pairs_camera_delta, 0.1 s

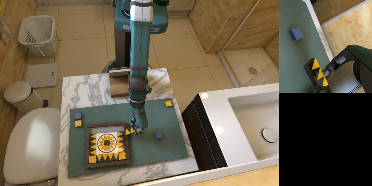R -21 166 771, -37 59 72, 43 79 -43, 15, tips 15 26 124, 15 67 125, 6 45 63. Base. Camera 822, 9 -49 -87

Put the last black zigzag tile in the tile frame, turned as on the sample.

position x=-44 y=-8 z=-10 rotation rx=-0.3 ry=+2.0 rz=+3.5 grip=-15 thumb thumb_x=+1 thumb_y=+7 thumb_z=-1 index index_x=+1 index_y=-7 index_z=-1 middle middle_x=+0 middle_y=+0 middle_z=+1 | base forward=+0 left=+0 turn_left=+0.0
